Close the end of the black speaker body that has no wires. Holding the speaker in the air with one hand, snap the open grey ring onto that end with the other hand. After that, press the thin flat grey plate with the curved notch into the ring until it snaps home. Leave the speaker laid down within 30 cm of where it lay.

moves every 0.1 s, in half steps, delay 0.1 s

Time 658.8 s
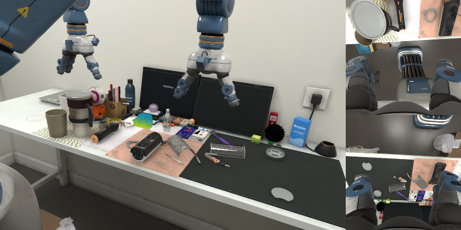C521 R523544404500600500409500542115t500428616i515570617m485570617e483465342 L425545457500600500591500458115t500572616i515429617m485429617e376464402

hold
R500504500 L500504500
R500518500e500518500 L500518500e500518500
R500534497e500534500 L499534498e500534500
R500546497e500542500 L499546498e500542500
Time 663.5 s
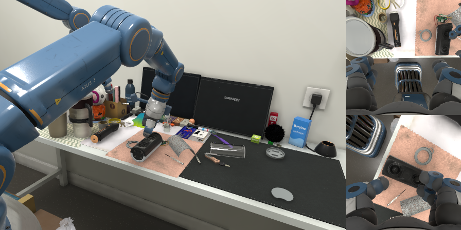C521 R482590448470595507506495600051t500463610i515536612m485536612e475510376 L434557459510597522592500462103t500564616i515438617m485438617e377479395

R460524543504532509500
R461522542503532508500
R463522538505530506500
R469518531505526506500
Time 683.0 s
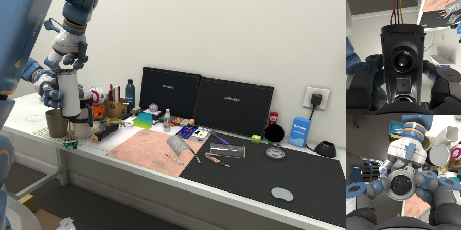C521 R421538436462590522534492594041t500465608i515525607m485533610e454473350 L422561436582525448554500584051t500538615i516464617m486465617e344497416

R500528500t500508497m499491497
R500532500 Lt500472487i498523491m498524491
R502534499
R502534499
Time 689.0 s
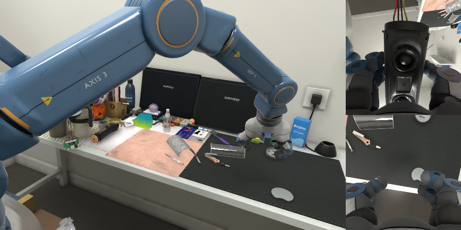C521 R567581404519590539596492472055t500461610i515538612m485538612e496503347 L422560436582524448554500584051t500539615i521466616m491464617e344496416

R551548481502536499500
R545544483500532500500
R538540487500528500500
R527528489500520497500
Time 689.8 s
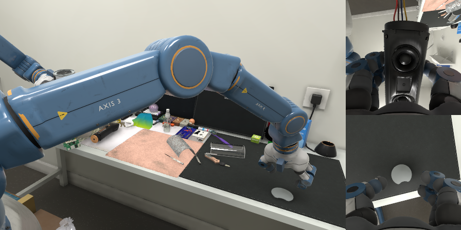C521 R585598398533590529577493437055t500461610i515538612m485538612e502519353 L422560436582524448554500584051t500538615i521466616m491464617e344496416

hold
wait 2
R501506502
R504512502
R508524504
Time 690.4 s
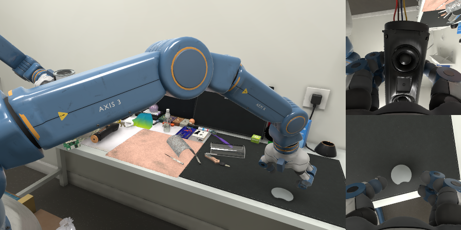C521 R585598399533590529577492437055t500461610i515538612m485538612e502520353 L422560436582524448554500584051t500538615i521466616m491464617e344496416

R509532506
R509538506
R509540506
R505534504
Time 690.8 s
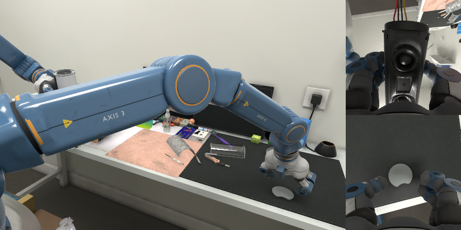C521 R587604400533590529577493437055t500461610i515538612m485538612e504527354 L422560436582524448554500584051t500538615i521466616m491464617e344496416

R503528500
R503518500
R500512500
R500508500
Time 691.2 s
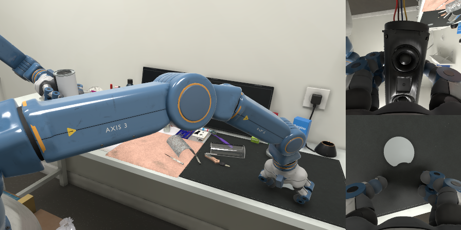C521 R588612401533590529577493437055t500461610i515538612m485538612e505534354 L422560436582524448554500584051t500538615i521466616m491464617e344496416

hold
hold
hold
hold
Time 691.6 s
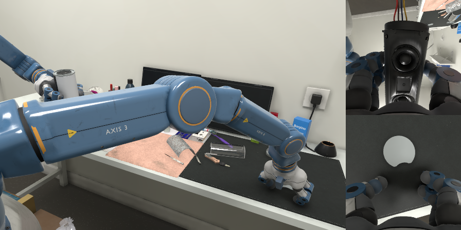C521 R588613401533590529577493437055t500461610i515538612m485538612e505535354 L422560436582524448554500584051t500538615i521466616m491464617e344496416

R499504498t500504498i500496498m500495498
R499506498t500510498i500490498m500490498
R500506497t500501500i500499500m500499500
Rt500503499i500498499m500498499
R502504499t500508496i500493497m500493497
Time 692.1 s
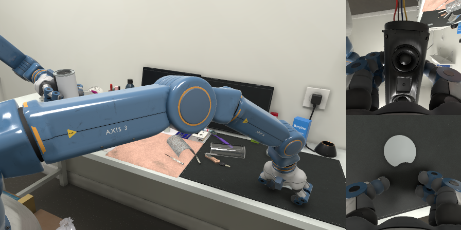C521 R588613401532590530577493437044t500466609i515533611m485533610e505535354 L422560436582524448554500584051t500538615i521466616m491464617e344496416

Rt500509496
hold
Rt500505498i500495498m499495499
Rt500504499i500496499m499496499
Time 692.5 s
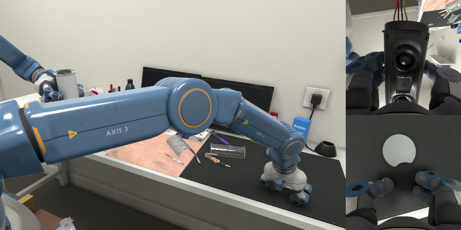C521 R588614401532590529577493437032t500473606i515528608m485527608e505536354 L422560436582524448554500584051t500538615i521466616m491464617e344496416

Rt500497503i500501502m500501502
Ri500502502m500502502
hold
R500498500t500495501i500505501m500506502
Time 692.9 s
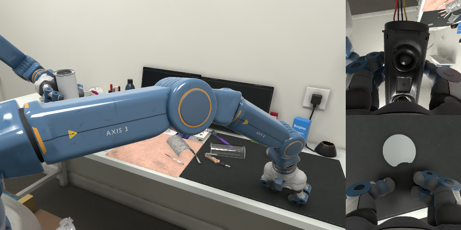C521 R588614401533590529577493437030t500473607i515526609m485526608e505536354 L422560436582524448554500584051t500538615i521466616m491464617e344496416

R500494500t500489501i500510501m500513502
R500484500t500483505i500515505m500521505
R498472504502500499500t500481508i500516507m500522508
R496466511504498499500t500481507i500518507m500519507
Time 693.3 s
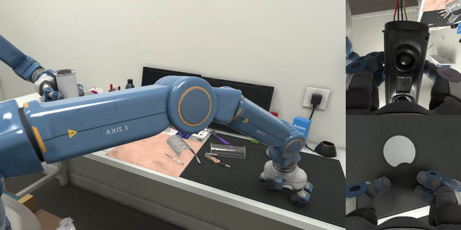C521 R588612401533590529577493437047t500464609i515534611m485535611e505535355 L422560436582524448554500584051t500538615i521466616m491464617e344496416

R493464523506496498500t500483504i500518504m500516504
R489466536509496498500t500481501i500520502m500515501
R486474548512496496500t500481500i500522500m500518500
R486482554514494495500t500485499i500515500m500513500
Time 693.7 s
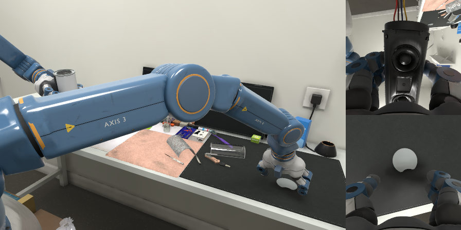C521 R586605406533588534578495438088t500444616i515554618m485556618e504529355 L422560436582524448554500584051t500538615i521466616m491464617e344496416

R484488555515494496500t500491499m500509499
R484492552513494498500i500504499m500504499
R487498545510496497500t500498500i500502500
R491500537510496497500
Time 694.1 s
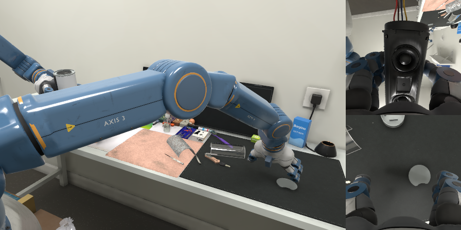C521 R583602416534584543581498441115t500429615i515569618m485569618e502529357 L422560436582524448554500584051t500538615i521466616m491464617e344496416

R492500526508496497500i500501500
R495500514
R498500507503500500500 Li500522491
hold
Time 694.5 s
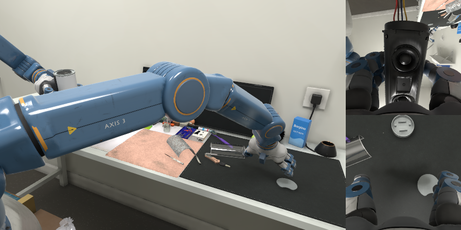C521 R581602424534580549582500443115t500428615i515571617m485570617e502531358 L422560436582524448554500584051t500538615i521466616m491464617e344496416

hold
R499498498
hold
hold
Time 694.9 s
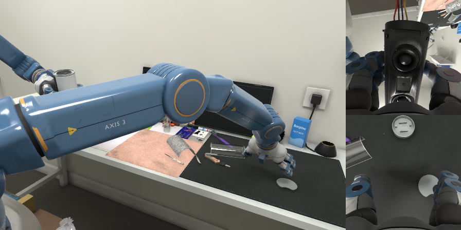C521 R581602424534580550582500443115t500428615i515571617m485570617e502531358 L422560436582524448554500584051t500538615i522466616m492464617e344496416

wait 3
Rt500497498i500504498m500506497
Rt500502501
Rt500512505
Rt500512505i500503498m500504497
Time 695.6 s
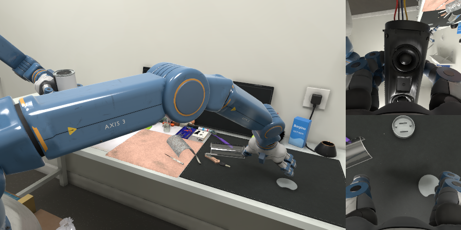C521 R581602424534580550582500443115t500428615i515573616m485574615e502531358 L422560436582524448554500584051t500538615i522466616m492464617e344496416

Rt500512504i500503497m500504497
Rt500512503i500503497m500504497 Li498522492m498525490
Rt500512503i500505497
Rt500512502
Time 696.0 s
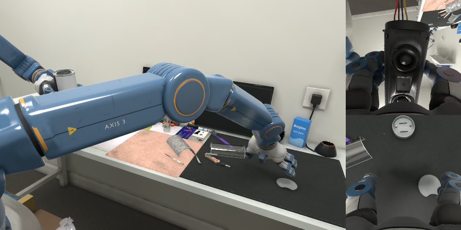C521 R581602424534580550582500443112t500442620i515575614m485578613e502531358 L422560436582524448554500584051t500538615i522466616m492464617e344496416

Rt500512501
Rt500512501
Rt500512500
Rt500512500
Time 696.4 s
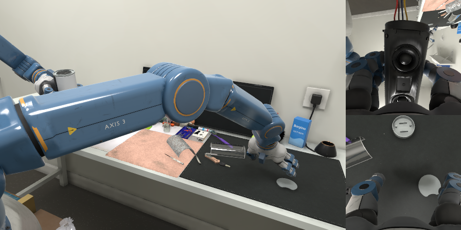C521 R581602424534580550582500443102t500455622i515580612m485579612e502531358 L422560436582524448554500584051t500538615i522466616m492464617e344496416

Rt500499499
hold
Rt500506499
Rt500512498
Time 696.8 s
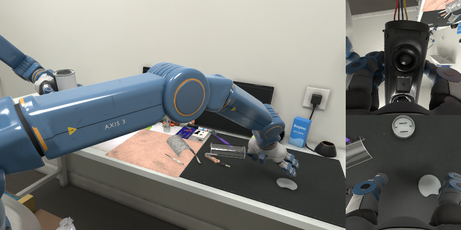C521 R581602424534580550582500443099t500458622i515580612m485579612e502531358 L422560436582524448554500584051t500538615i522466616m492464617e344496416

Rt500512498
Rt500512498
Rt500512497
Rt500511496
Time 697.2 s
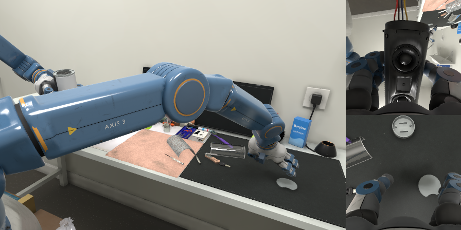C521 R581602424534580550582500443086t500471620i515580612m485579612e502531358 L422560436582524448554500584051t500538615i522466616m492464617e344496416

Rt500511496
Rt500511495
Rt500510495
Rt500510494
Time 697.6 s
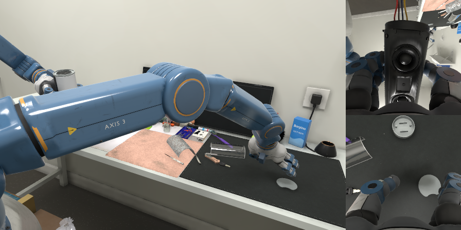C521 R581602424534580550582500443073t500483616i515580612m485579612e502531358 L422560436582524448554500584051t500538615i522466616m492464617e344496416

Rt500509494
Rt500508495
R500502500500498500500t500507496
R498508501t500507496
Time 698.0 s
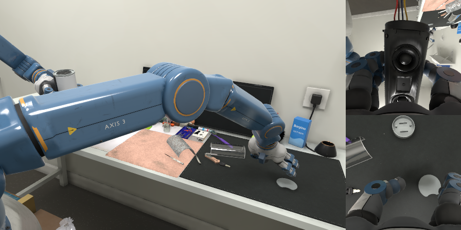C521 R581602424534580550582500443064t500493610i515580612m485579612e502531358 L422560436582524448554500584051t500538615i522466616m492464617e344496416

R494518502500496500500t500507496
R494524505502494499500t500506495
R494528505t500506495
R494526505502496499500t500505496
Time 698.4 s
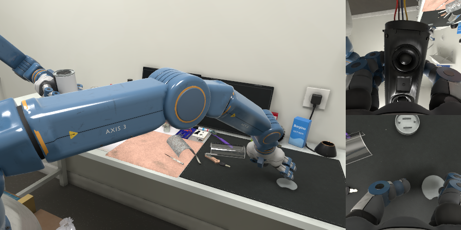C521 R580607425533580551584500446057t500500605i515580612m485579612e503534358 L422560436582524448554500584051t500538615i522466616m492464617e344496416

R497520502t500504497
R497516500500498500500
R494510499
R493504500
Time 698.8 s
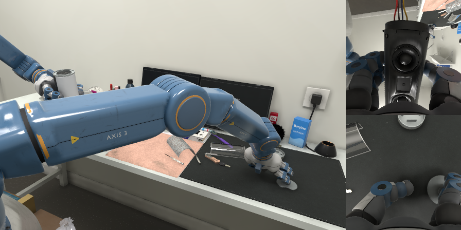C521 R579611426532579552585500447052t500504602i515580612m485579612e503537358 L422560436582524448554500584051t500538615i522466616m492464617e344496416

R486500501m499499501
R477500500m498498502
R469500499m497497503
R462500499m497495503
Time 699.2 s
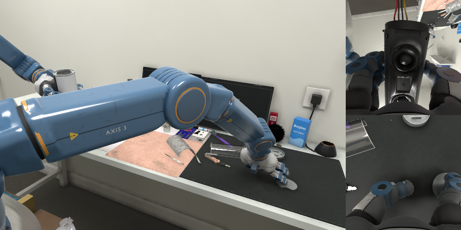C521 R576612426532579552585500448053t500505601i515580612m486581611e503533358 L422560436582524448554500584051t500538615i522466616m492464617e344496416

R457500500m496495503
R456500501m497499500
R454502500m497501499
R454502500m499502498
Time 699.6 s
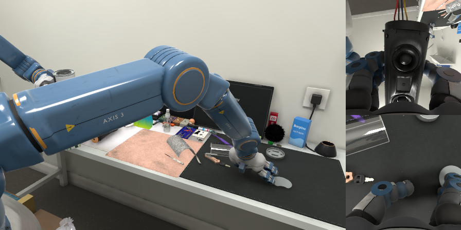C521 R566612426532579552585500448051t500505601i515580612m483579613e501524357 L422560436582524448554500584051t500538615i522466616m492464617e344496416

R454498500m502501499
R456498501m504501499
R460498500m503500500
R467498500m501499500
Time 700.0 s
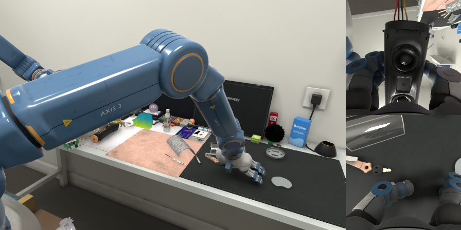C521 R556612426532579552585500448052t500505601i515580612m485580611e500518355 L422560436582524448554500584051t500538615i522466616m492464617e344496416

R476500498m500499501
R484498499
hold
hold
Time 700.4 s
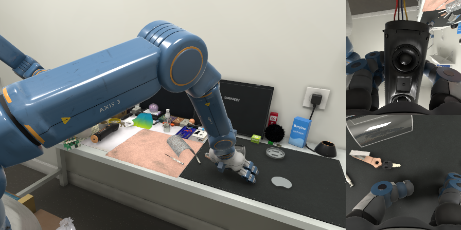C521 R552612426532579552585500448052t500505601i515580612m485580612e499515354 L422560436582524448554500584051t500538615i522466616m492464617e344496416

hold
R506492501
R514484502503500498500
R531476501506500495500
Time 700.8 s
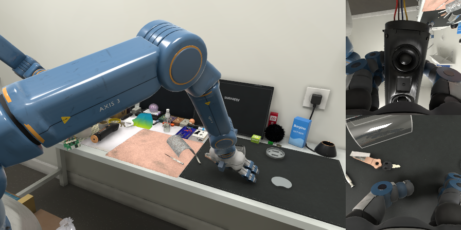C521 R552611426532579552585500448052t500505601i515580612m485580612e499514355 L422560436582524448554500584051t500538615i522466616m492464617e344496416

R548474501511500494500
R565478506514500492500
R574486509517500489500 Li497522491m497525489
R576492507517500489500
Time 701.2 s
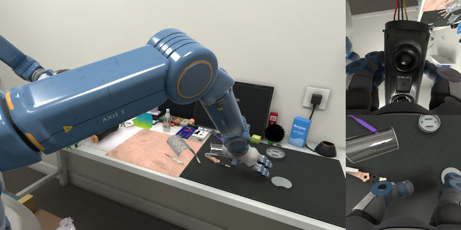C521 R564606427536572559585500448052t500505601i515580612m485580612e503518350 L422560436582524448554500584051t500538615i522466616m492464617e344496416

R576496505516500491500
R572502506512500493500
R565508506510500493500
R551514504506500495500
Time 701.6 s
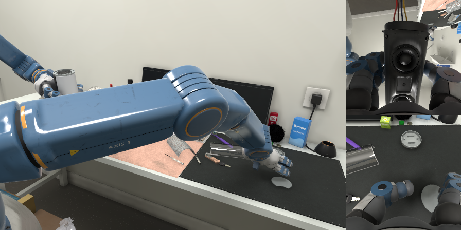C521 R581606429540564566585500448052t500505601i515580612m485580612e509532347 L422560436582524448554500584051t500538615i521466617m491464617e344496416

R534516502505500496500
R517516502
R506518501
R497512500
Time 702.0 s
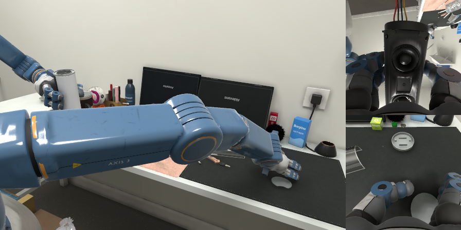C521 R587610430541561568585500448052t500505601i515580612m485580612e508545349 L422560436582524448554500584051t500538615i521466617m491464617e344496416

R493506498
R489500496
R485500494
R478498494
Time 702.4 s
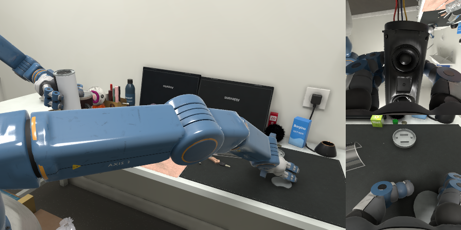C521 R586611429542561568585500448052t500505601i515580612m485580612e509545348 L422560436582524448554500584051t500538615i521466617m491464617e344496416

R471498492
R467498490m499500500
R464500489
R464500489
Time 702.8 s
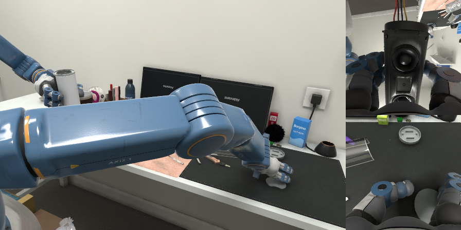C521 R580611428542561568585500448052t500505601i515580612m485580612e511539343 L422560436582524448554500584051t500538615i521466617m491464617e344496416

R463500491 Li499522492m499525490
R463498491501500502500m499500499
R464500489m499501499
R464500489m499501498
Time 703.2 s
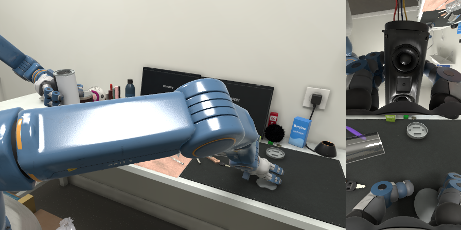C521 R571611425542561568585500448052t500505601i515580612m485580612e513535335 L422560436582524448554500584051t500538615i521466617m491464617e344496416

R467500490m499501499
R475498494m499500500
R485498497m499498502
R493500498m500497503
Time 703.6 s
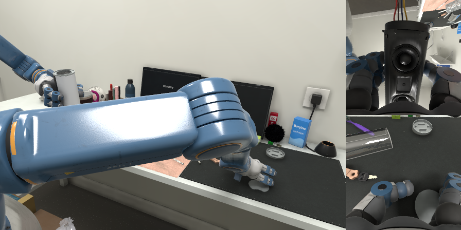C521 R565611423541561568585500448052t500505601i515580612m484581610e514533330 L422560436582524448554500584051t500538615i521466617m491464617e344496416

R499500498m501498502
Rm501498502
Rm501498501
R500498500t500492505i500486505m501480506
R502492499t500475509i500459500m500451492
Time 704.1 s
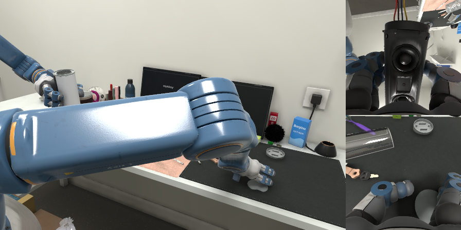C521 R564611423541561568585500448052t500505601i515580612m485579612e514533330 L422560436582524448554500584051t500538615i521466617m491464617e344496416

R502486499t500459509m499451490
R503480498498500501500t500461506m499472493
R506474495494498502500t500474501m499495497
R507472490488496504500t500486499i500495498m500504503
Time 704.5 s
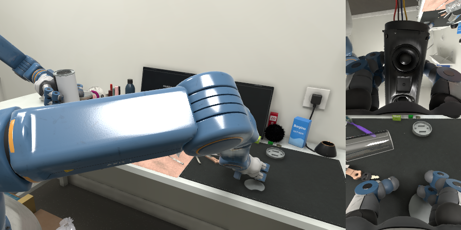C521 R565609423541561567585500448041t500475611i515543614m485534608e514530330 L422560436582524448554500584051t500538615i521466617m491464617e344496416

R507476482480496507500
R509482476474494509500
R511486472471494512500
R511488469470494513500
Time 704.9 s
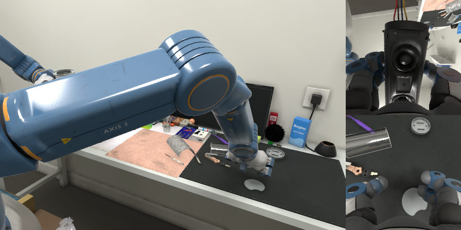C521 R566604420536570561587498451054t500462610i515539612m485537611e507517342 L422560436582524448554500584051t500538615i521466617m491464617e344496416

R510490467467492513500
R507494467467492513500
R507494467468492511500
R507494470470494510500
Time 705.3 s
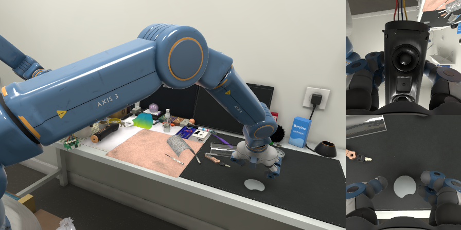C521 R569602413524587543590496457054t500461610i515538612m485537611e499514355 L422560436582524448554500584051t500538615i521466617m491464617e344496416

R506494475474496509500
R504498482482496506500
R502500489491496504500
R501498494
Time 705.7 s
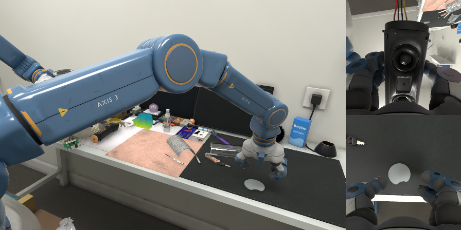C521 R570601408517595528592494461054t500461610i515538612m485538611e498519359 L422560436582524448554500584051t500538615i521466617m491464617e344496416

R500498497498500501500
hold
hold
R500502500500496500500
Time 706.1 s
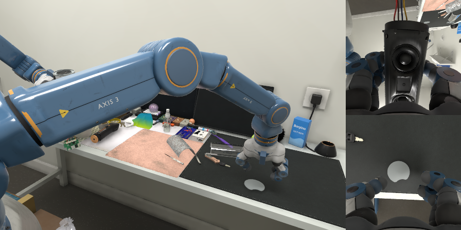C521 R570600407516596525593494463054t500461610i515538612m485538611e498520359 L422560436582524448554500584051t500538615i521466617m491464617e344496416

R500506503500492500500
R499512506500486500500
R498514507502480499500
R499518508502476499500
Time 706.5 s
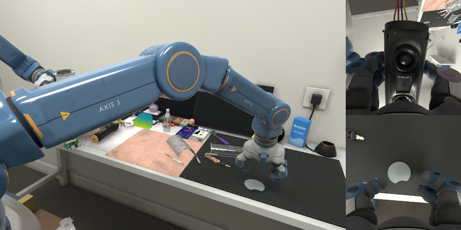C521 R570602408514596525595495469054t500461610i515538612m485538611e499523359 L422560436582524448554500584051t500538615i521466617m491464617e344496416

R498522511500472500500
R500526510500474500500
R499526506500480500500
R498522504500486500500
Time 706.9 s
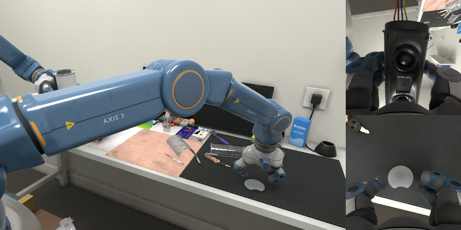C521 R570606410510596528599494486054t500461610i515538612m485538611e502530358 L422560436582524448554500584051t500538615i521466617m491464617e344496416

R500520503500492500500
R498518501
R500512500
R500508500
